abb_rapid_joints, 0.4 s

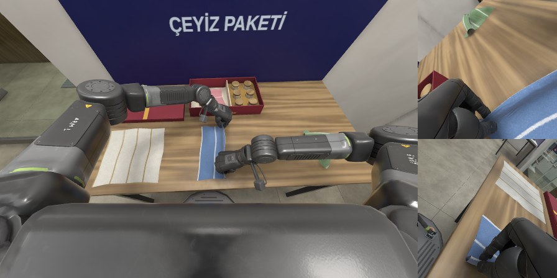R joints 62 49 -102 130 54 -41 -3, 231 -62 35, 0 0 -100, 1 100 0, 0, tips 15 39 125, 17 51 126, 6 45 63, -10 43 56, -22 42 51. L joints 77 12 -105 71 111 -39 -47, 464 -68 37, 0 0 -100, 2 100 0, 0, tips 15 -40 125, 16 -53 126, 7 -45 62, -10 -43 56, -22 -42 51. Torso joints 342. Base. Head 0 60. Camera 64 -1 616, 49 0 -87, 0 -100 0
T_ROB_R: MoveAbsJ [61.6,49.0,-102.2,129.8,54.4,-40.7,-3.2], vmax, fine, tool0;
T_ROB_R: g_MoveTo 0.0;
T_ROB_R: Set_thumb [15.3,38.5,125.1];
T_ROB_R: Set_index [17.4,51.0,125.6];
T_ROB_R: Set_middle [6.3,44.9,62.9];
T_ROB_R: Set_ring [-10.1,43.2,55.8];
T_ROB_R: Set_little [-21.9,41.9,50.6];
T_ROB_L: MoveAbsJ [77.1,12.4,-104.7,70.7,110.8,-39.4,-47.1], vmax, fine, tool0;
T_ROB_L: g_MoveTo 0.0;
T_ROB_L: Set_thumb [14.9,-39.8,124.9];
T_ROB_L: Set_index [16.3,-53.2,126.1];
T_ROB_L: Set_middle [6.6,-45.3,62.5];
T_ROB_L: Set_ring [-9.8,-42.6,55.6];
T_ROB_L: Set_little [-21.8,-41.5,51.1];
Set_torso [342.0];
Set_base [0.0,0.0,0.0];
Set_head [0.0,59.9];

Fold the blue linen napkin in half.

T_ROB_R: MoveAbsJ [60.5,50.9,-103.6,128.1,54.7,-37.9,-6.4], vmax, fine, tool0;
T_ROB_R: Set_thumb [16.8,61.1,116.2];
T_ROB_R: Set_index [20.4,29.6,115.9];
T_ROB_R: Set_middle [6.3,44.9,62.8];
T_ROB_R: Set_ring [-10.3,43.5,55.7];
T_ROB_R: Set_little [-21.5,41.9,50.5];
T_ROB_L: MoveAbsJ [75.0,10.0,-104.5,67.3,110.3,-38.8,-48.3], vmax, fine, tool0;
T_ROB_L: Set_thumb [17.8,-62.6,115.4];
T_ROB_L: Set_index [21.3,-29.2,115.1];
T_ROB_L: Set_middle [6.6,-44.6,63.1];
T_ROB_L: Set_ring [-10.2,-42.1,55.8];
T_ROB_L: Set_little [-21.1,-40.7,51.8];
Set_base [-0.2,-0.1,0.0];
